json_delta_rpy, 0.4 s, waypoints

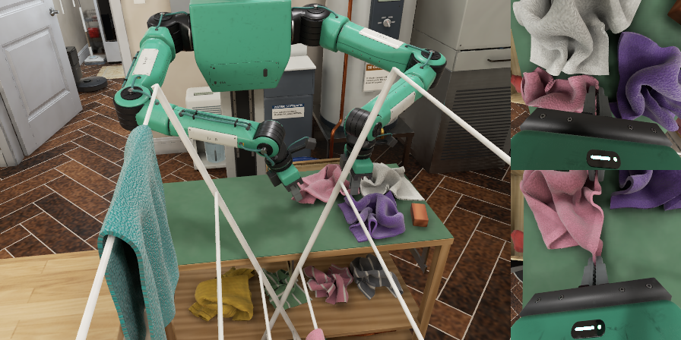R 588 102 873, -9 37 -93, 97 23 0, 3. L 578 266 870, -7 0 -100, 100 -1 -7, 4. Base. Camera 1498 -81 1531, -85 7 -53, 10 99 -4

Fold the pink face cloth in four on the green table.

{"right": {"position": {"x": -2.7, "y": -17.4, "z": 33.6}, "rotation": {"roll": -3.6, "pitch": 0.0, "yaw": -1.9}, "grip": 0.00}, "left": {"position": {"x": -0.4, "y": -12.1, "z": 40.7}, "rotation": {"roll": 0.0, "pitch": -0.8, "yaw": 0.0}, "grip": 0.00}}
